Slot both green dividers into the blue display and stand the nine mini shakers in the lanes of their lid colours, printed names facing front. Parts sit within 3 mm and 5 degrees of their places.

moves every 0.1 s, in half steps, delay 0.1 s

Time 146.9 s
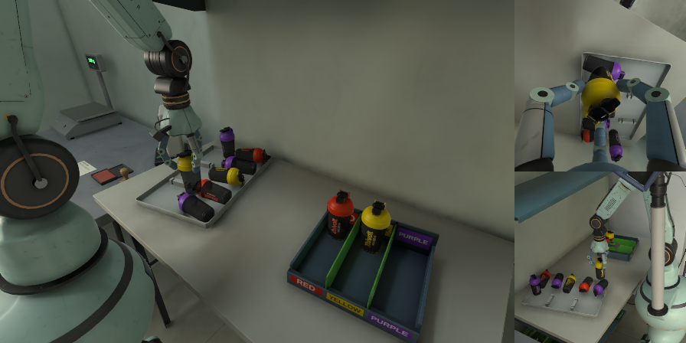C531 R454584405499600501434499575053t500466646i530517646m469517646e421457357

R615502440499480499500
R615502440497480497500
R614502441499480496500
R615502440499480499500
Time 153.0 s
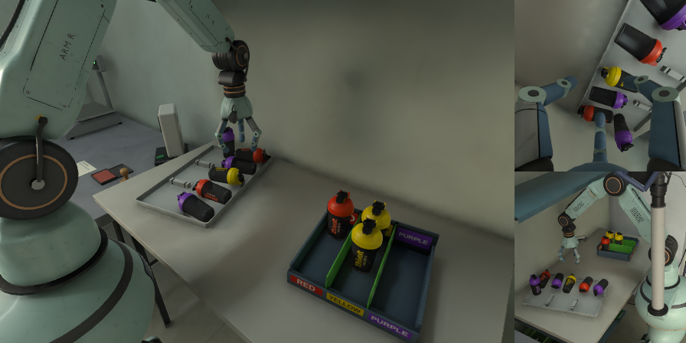C531 R480589444501600500416501554076t500454646i540523646m460523646e441474386

R416504589501510501500
R432504598500510500500
R455504608500510500500
R480504612501510501500
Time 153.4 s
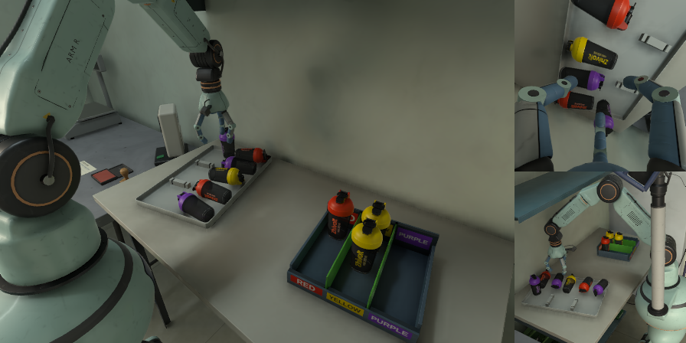C531 R462590464501600499420502560076t500454646i540523646m460523646e435479397

R504504609501508501500
R520504597501508501500
R527502581503508500500
R527504559503506500500
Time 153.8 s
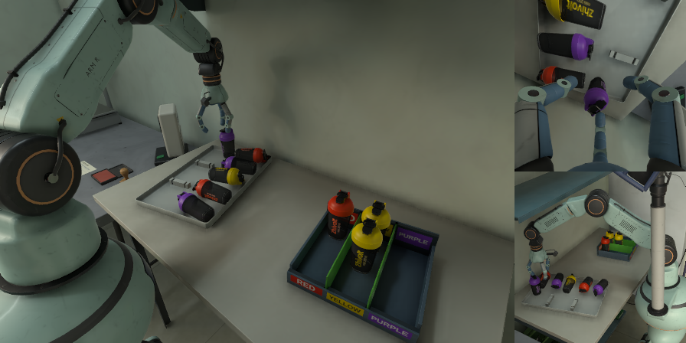C531 R461590487501600499424501565076t500454646i540523646m460523646e436495411

R519512536
R512514519
hold
hold
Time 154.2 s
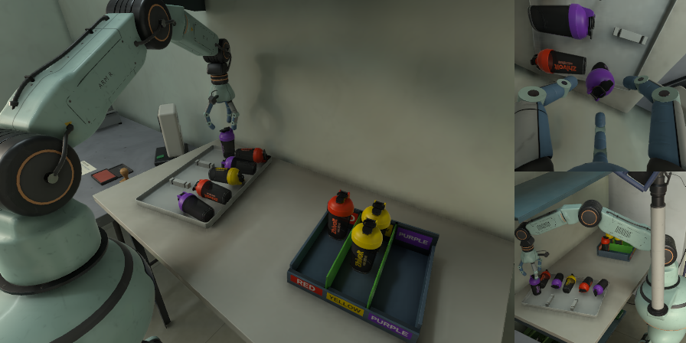C531 R465592496500600499426501567076t500454646i540523646m460523646e438506417

hold
R500528500501500501500t500505500i496497500m504498500
R501554501
R500562500t500505500i496497500m504498500
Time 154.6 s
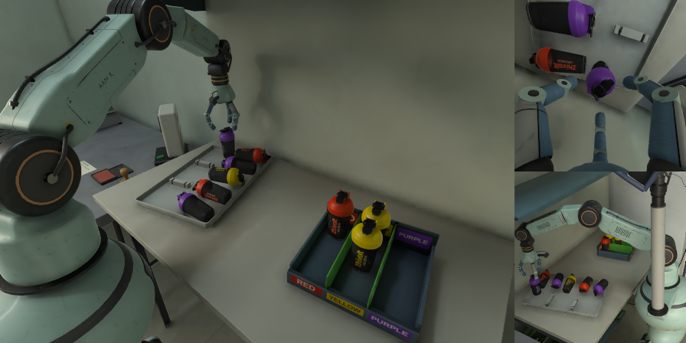C531 R465594496500600500426500567075t500455647i539523646m460523646e438506418

R500548500t500505500i496497500m504498500
R500528500t500505500i496498500m504498500
Rt500505500i496498500m504498500
Rt500505500i496498500m504497500
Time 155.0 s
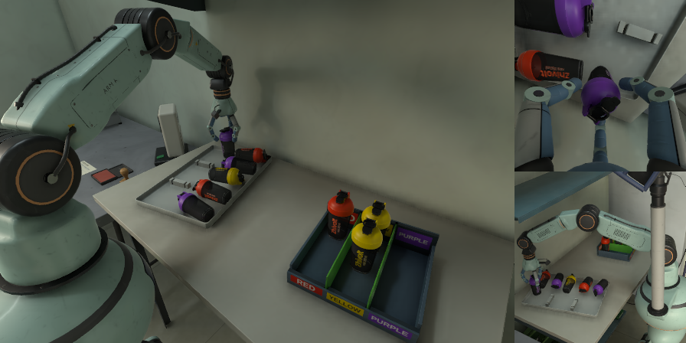C531 R465605496500600500426500567062t500462647i534519647m465520646e439511420

Rt500505500i496498500m504497500
Rt500505500i496498500m504497500
Rt500502499i497498499m503498499
Rt500506498i491494497m509495497
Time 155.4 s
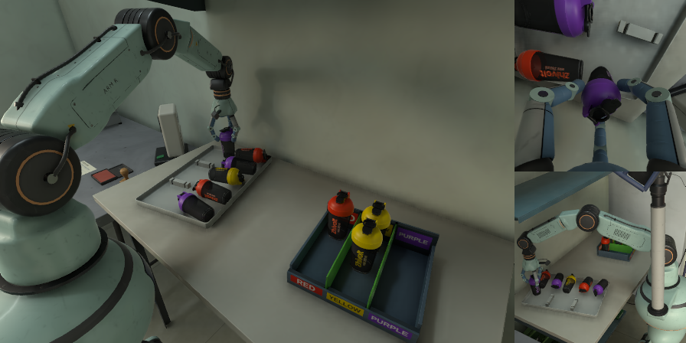C531 R465605496500600500426500567055t500466647i531518647m468518647e439511420

Rt500511496i486491495m514492495
R500496500
R500472500
R499448499
R494446487
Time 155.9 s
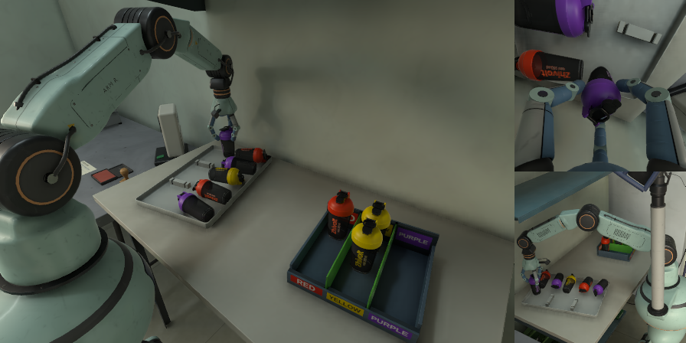C531 R465603496500600500426500567053t500467646i530517646m469518646e439510419

R486462472500498500500
R477474451500496500500
R468482429500494500500
R468480408500494500500
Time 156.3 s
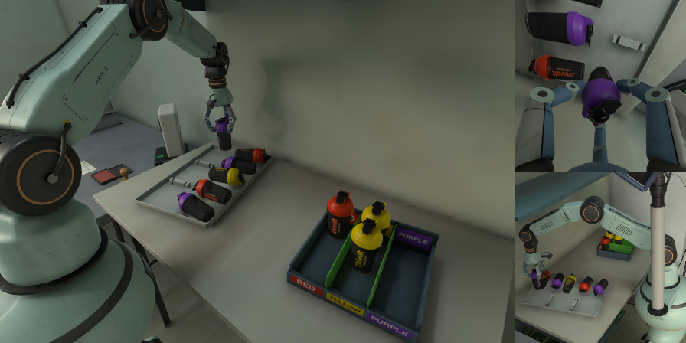C531 R462594490500600501425499566053t500467646i530517646m469518646e437499413

R472476394499494501500
R486472386499492501500
R503472381497492500500
R523474382497492500500
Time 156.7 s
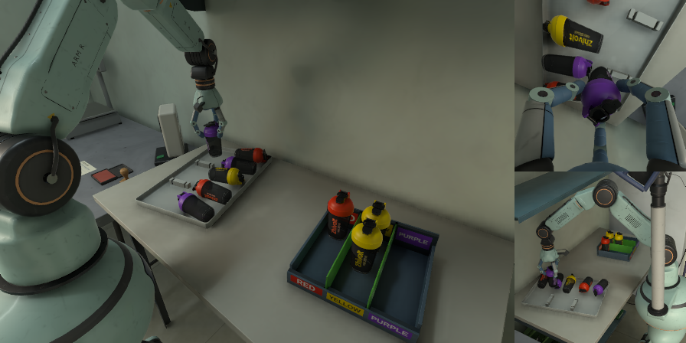C531 R457589468500600501422499562053t500467646i530517646m469518646e433480398

R540480386499492501500
R557488390499490501500
R568494396497490500500
R576498402497492500500
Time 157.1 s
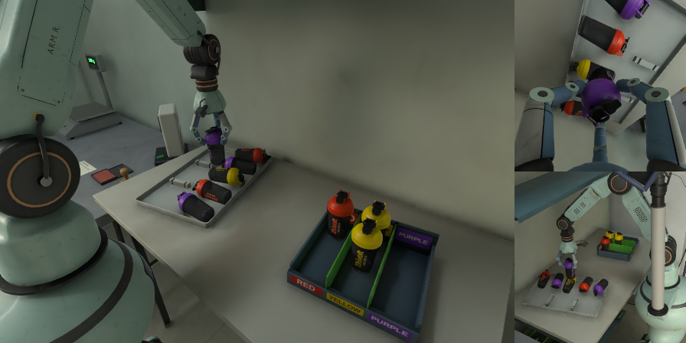C531 R464585443500600502418499557053t500467646i530517646m469518646e433469382

R580498407497492500500
R583500407497492500500
R583500407499492499500
R583500407499492499500
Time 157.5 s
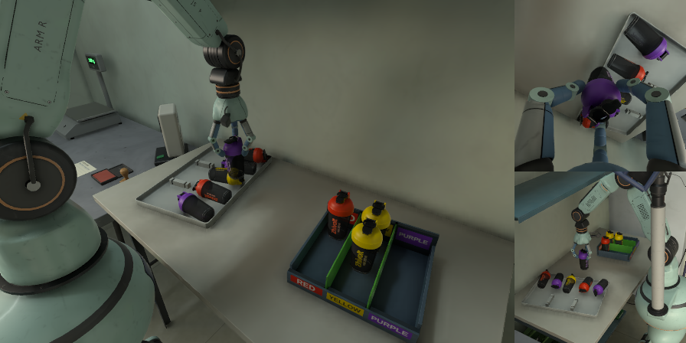C531 R481584422499600501414499552053t500467646i530517646m469518646e438466372

R583500404499492499500
R579500402499492499500
R576500402499492499500
R573500399497492500500
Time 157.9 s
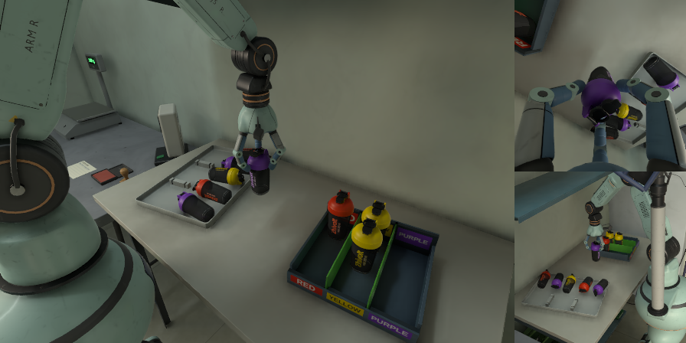C531 R499584401499600501411499546053t500467646i530517646m469518646e444466365

R572500398497492500500
R568500396499492499500
R565500393499492499500
R562500393499492499500
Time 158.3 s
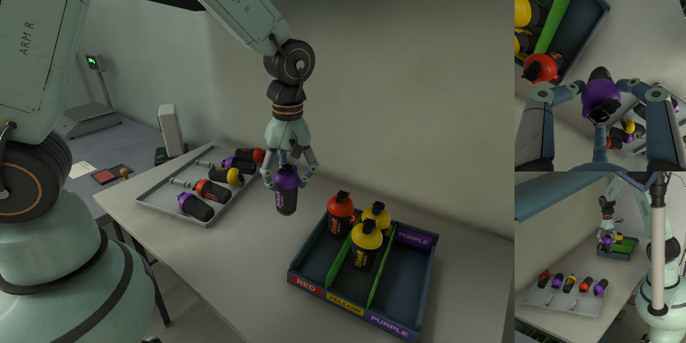C531 R514584379499600501409499541053t500467646i530517646m469518646e451467357

R561500391499492499500
R562500390497492500500
R565500393497492500500
R576502405499492499500
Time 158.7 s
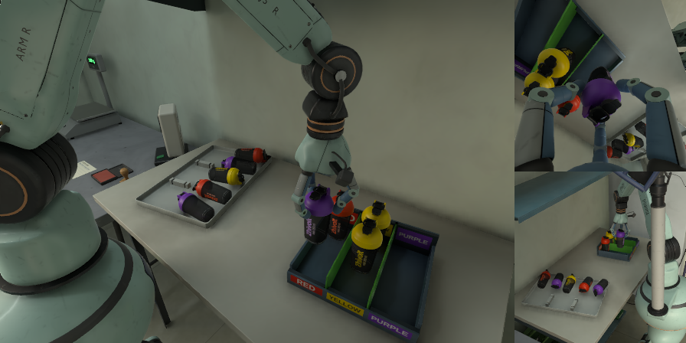C531 R527584355499600501406499535053t500467646i530517646m469518646e458470349

R589502420499492499500
R603502450499490499500
R613502482499490499500
R612500523499492499500
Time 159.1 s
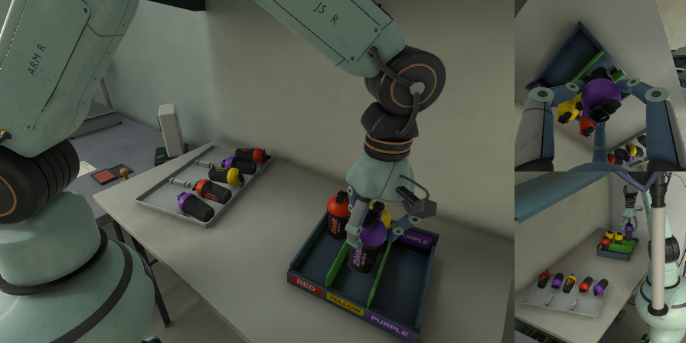C531 R546584338499600501404499529053t500467646i530517646m469518646e471479342

R606500555499492499500
R589502576499492499500
R572504577500494497500
R552508564501496499500
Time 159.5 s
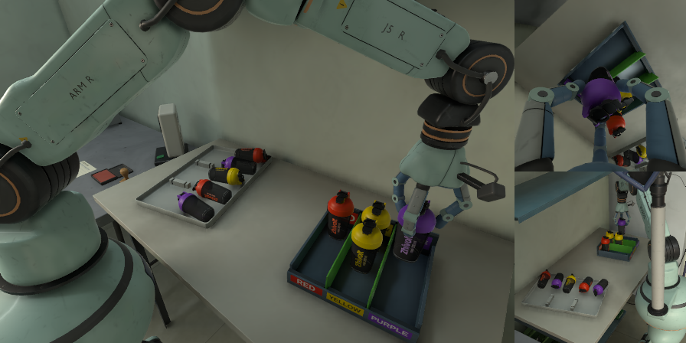C531 R568584347499600500403499523053t500467646i530517646m469518646e486496345

R533518543501496499500
R516542521
R504560504
R500560500
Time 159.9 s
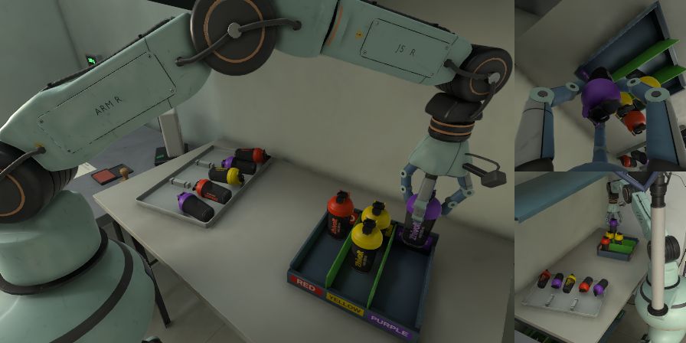C531 R576589357499600500402499520053t500467646i530517646m469518646e492508349

R500548500
R500526500
R500508500
hold
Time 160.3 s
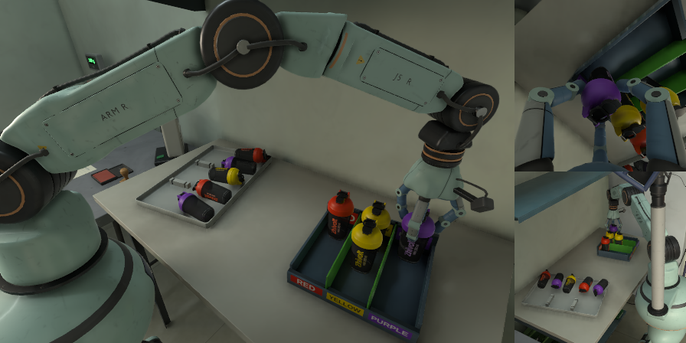C531 R576599357500600500402499520053t500467646i530517646m469518646e494511349

hold
R497510500500502500500
R497520500
R499518501
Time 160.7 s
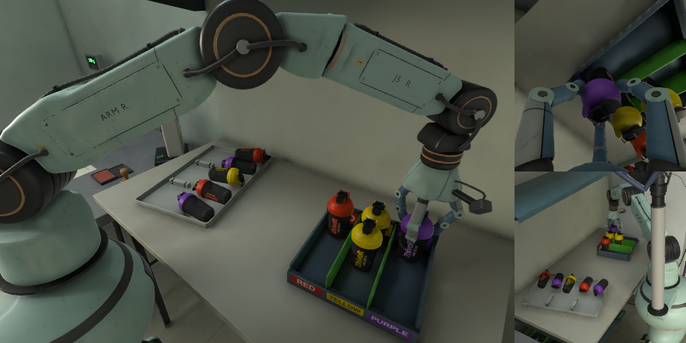C531 R576601357500600500402500521053t500467646i530517646m469518646e494511350

R500510500499500499500
R500504500
hold
hold
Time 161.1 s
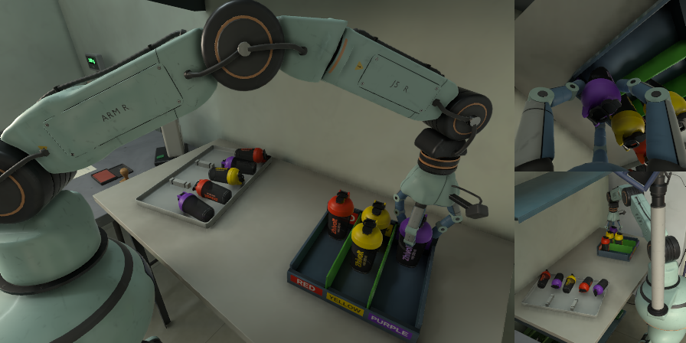C531 R576603357500600500402500521053t500467646i530517646m469518646e494512350

Rt500508498i490494497m510495497
Rt500503499i496498499m504498499
Rt500499500i501501500m499500500
Rt500497500i503502500m497501500
Rt500496500i504502500m496502500
hold
Rt500497500m499501500
Rt500498500
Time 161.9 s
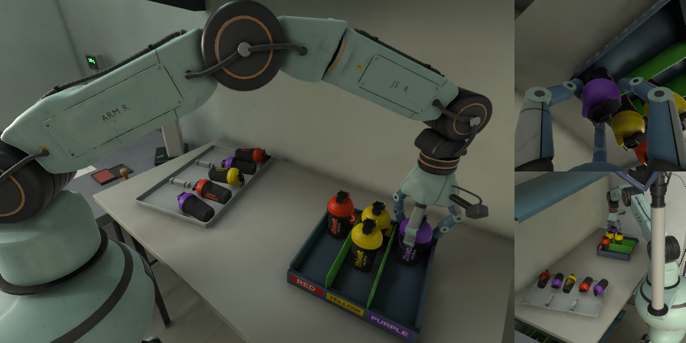C531 R576603357500600500402500521062t500462646i534520646m465520646e494512350

R500496500t500498500
R500474500
R500450500
R500444500
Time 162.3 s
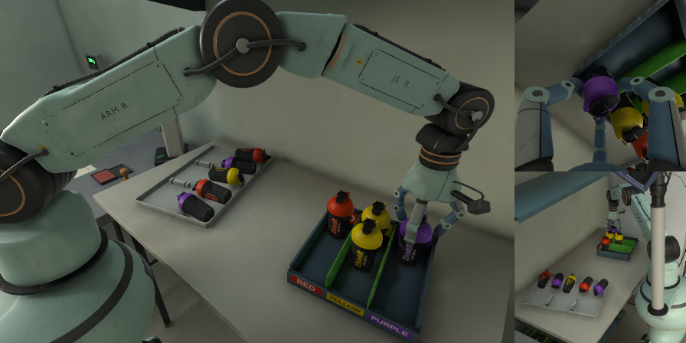C531 R576599357500600500402500521064t500460646i535520646m465520646e494511350

R500458500
R500476500
hold
hold
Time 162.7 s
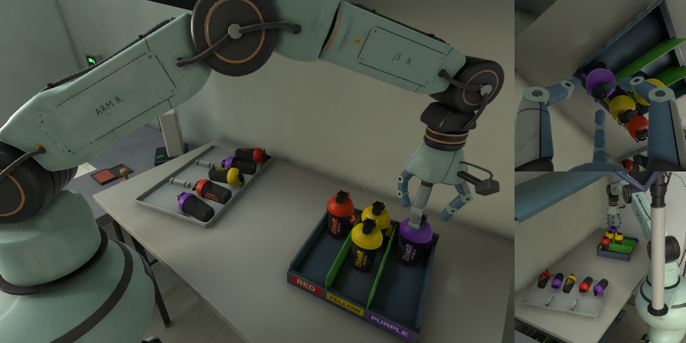C531 R576591357500600500402500521064t500460646i535520646m465520646e492507350

hold
R490480504500510500500t500494500i505503500m495503500
R475462511500520500500
R449468521500538500500
R426488532500556500500
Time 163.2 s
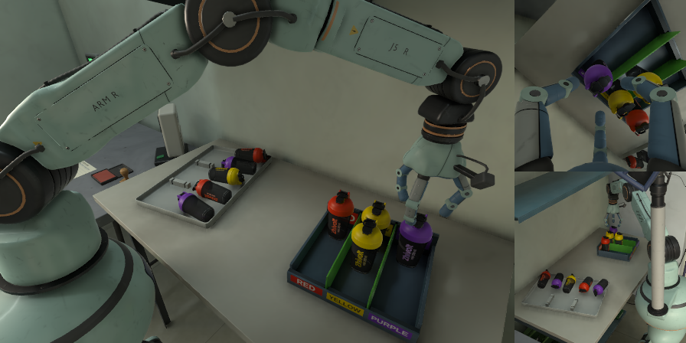C531 R574587358501600500404501528072t500456646i538522646m462522646e490503350

R404496540499572499500
R393498545497584500500
R384498548497590500500
R383500549497592500500
